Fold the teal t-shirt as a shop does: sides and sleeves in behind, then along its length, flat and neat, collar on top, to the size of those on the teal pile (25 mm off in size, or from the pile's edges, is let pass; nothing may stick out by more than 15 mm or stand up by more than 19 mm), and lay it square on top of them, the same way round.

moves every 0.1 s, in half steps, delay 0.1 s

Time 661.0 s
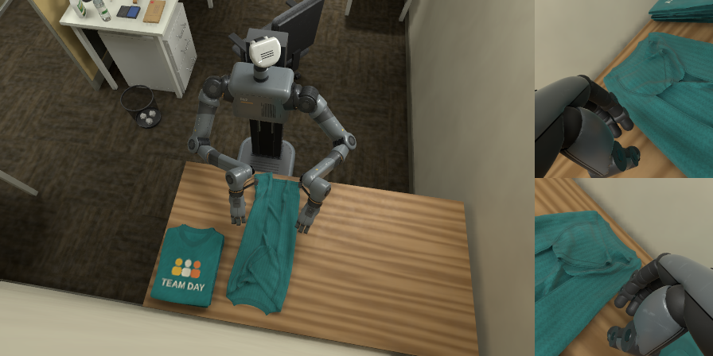C566 R468857356499600494499494400025t517527623i525568624m506568624r486568621e411845448 L536856349497600494542506590022t517470623i525433624m506432624r485431621e592841448

R516538429500518500500 L464540451498490499500
R515540440498514499500 L468542459500492500500m500499500
R512542447498512499500e528472474 L470542464500494500500t500502500i500499500
R510546455500510500500e517468476 L475546470
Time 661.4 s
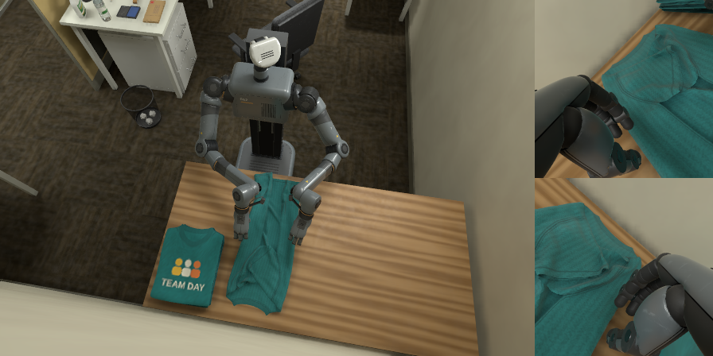C566 R472865342499600495487494401026t517525623i525568624m506568624r486568621e422840441 L529865338498600495536506593026t516474624i525432625m506432625r486432621e583843439

R507544462498506499500e521478482 L479546476498498499500
R507546475498504499500e524494493 L486546486
R506546483 L488546492500498500500
R502542488 L491542495
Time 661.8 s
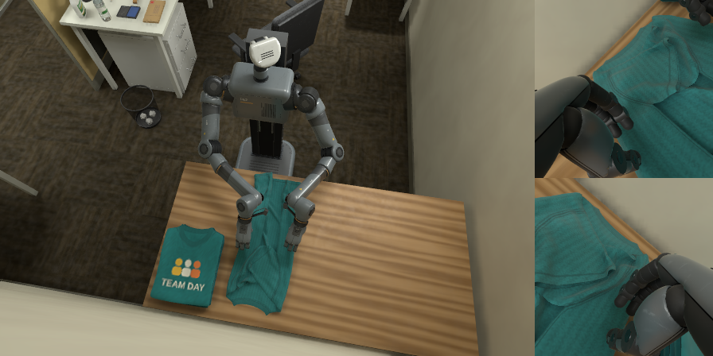C566 R473875334499600495482495402026t517525623i525568624m506568624r486568621e427835437 L525875334498600495534506594026t517474623i525432625m506432624r486432621e577845437

R503536492 L492534497
R501526498 L498524499
R500514500 L498514499
R500506500 L499506502
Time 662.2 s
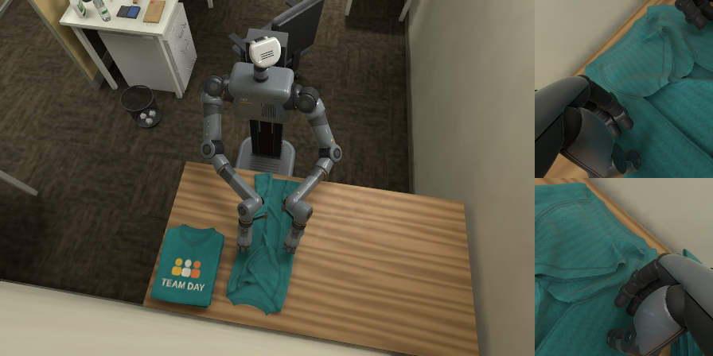C566 R474882333499600494483494402026t517525623i525568624m506568624r486568621e431836437 L524882333498600495534505594026t517474623i525432625m506432624r486432621e574847437

L499502502
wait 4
R499498502
hold
hold
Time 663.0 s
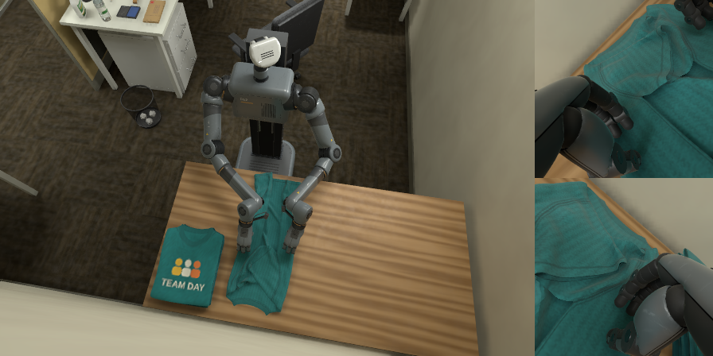C566 R474883333499600494483494402026t517525623i525568624m506568624r486568621e431836437 L524883333498600495534506594026t517474623i525432625m506432624r486432621e574847437

hold
R500502500 L500502500
R501506498 L501506498
R501508498 L499510497
R501510498 L499510497
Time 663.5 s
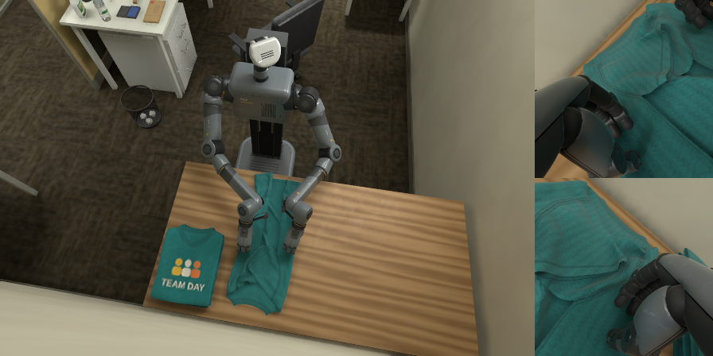C566 R474884333499600494483494402026t517525623i525568624m506568624r486568621e431836437 L524884333498600495534505594026t517474623i525432625m506432624r486432621e574847437

R498510499 L500510500
R498510499 L500510500
R499510497 L500510500
R501510498 L499510497
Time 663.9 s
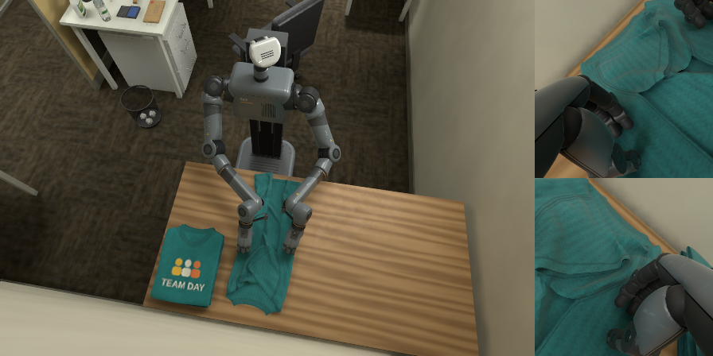C566 R474886332499600494483494402026t517525623i525568624m506568624r486568621e432837437 L524886332498600495534506594026t517474623i525432625m506432624r486432621e573848437

R501510498 L501512498
R501512498 L501512498
R500496500 L500500500
R500494500 Lr500499501
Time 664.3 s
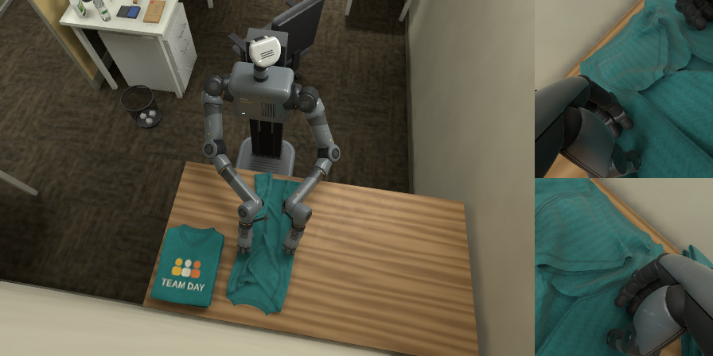C566 R474887332499600494483494402026t516525623i525568624m506568624r486568621e433837437 L524887332498600494534506594026t516475623i525432625m506432624r486432621e573848437

hold
hold
hold
hold
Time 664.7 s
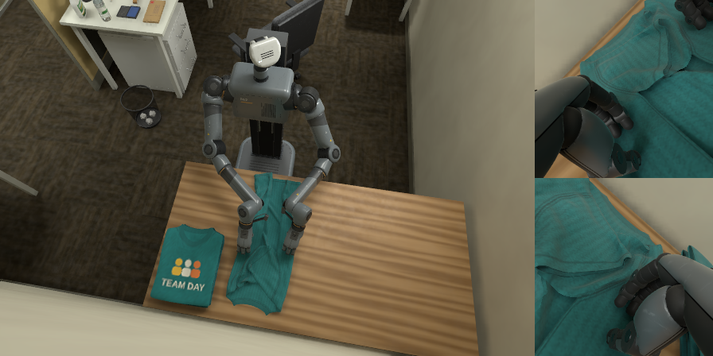C566 R474887332499600494483494402026t516525623i525568624m506568624r486568621e432837437 L524886332498600495534506594026t517474623i525432625m506432624r485431621e573848437

hold
R500502500503500499500 L500502500502500501500t501500501r500501500
R500506500504500499500 L500504500504500499500
R500508500504500499500 L500506500
R501508498504498499500 L498506499504502499500r500500499
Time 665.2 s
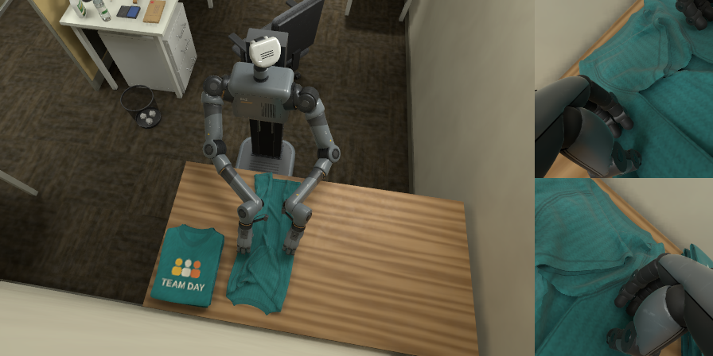C566 R474887332499600496483496402026t516526623i525568624m506568624r486568621e433836437 L524887332499600496534504594026t517474624i525432625m506432624r486432621e573848437

R501508498505498498500 L500508500504502499500t501501500
L500508500504500499500
R498506499503500499500i500500501m500500501
Rt501499501 L500508500503500499500
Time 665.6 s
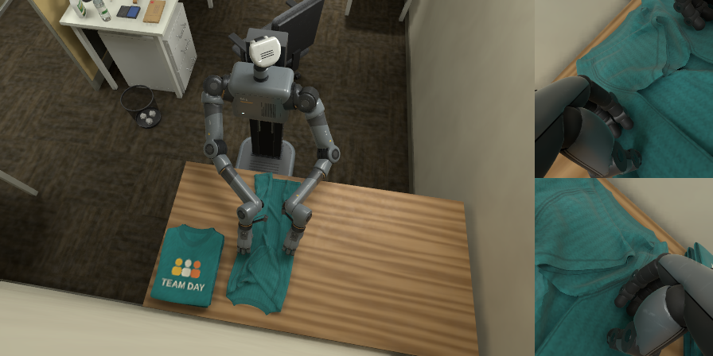C566 R474888332500600499483499401026t516526623i525568624m506568624r486568621e434835436 L524887332499600499535502594025t517474624i525432625m506432624r486432620e572847436

Rr500501500 Lt500502500
R499506497502500501500 Lm500500501r500500501
R497506497 L500506500
R497506497 Lt500501499i500500499
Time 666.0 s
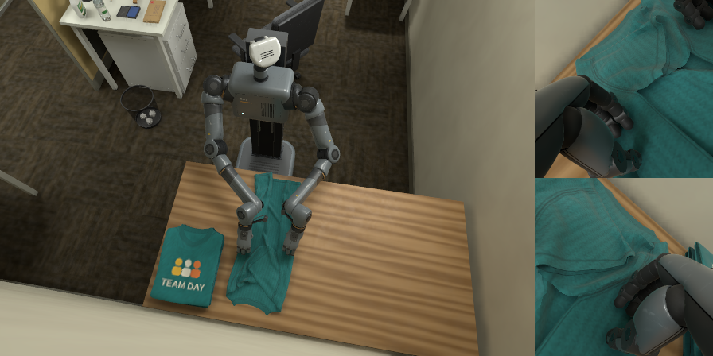C566 R474887332500600499484499401026t517525624i525567625m506567625r485568621e434835436 L524887332500600499535501594026t517474624i525432625m506432625r486432621e572847435

R496506494t501500500i500501500m500501500
R494506492 L500508500
R494506492500498500500t501500499i500502500m500502500 Lt500501500m500499500
R494506492 Lt500499500m500501499r500504500
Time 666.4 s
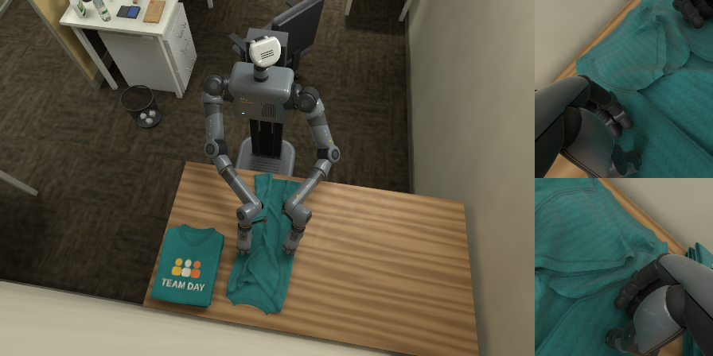C566 R473887331500600500484500401026t517525624i525567625m506567624r485569621e435834436 L524887332500600499535501594026t517475623i525432624m506432625r486432621e572847435

R493506489t500501499 Lt500494499i500502500m500503499r500505500
R493504489i500502500 Lt501488498i500505499m500504499
R493504489500498500500i500503500r500500501 Lt501487497i500506499m500504499
R491506488t499501500 Lt501492498r500502500
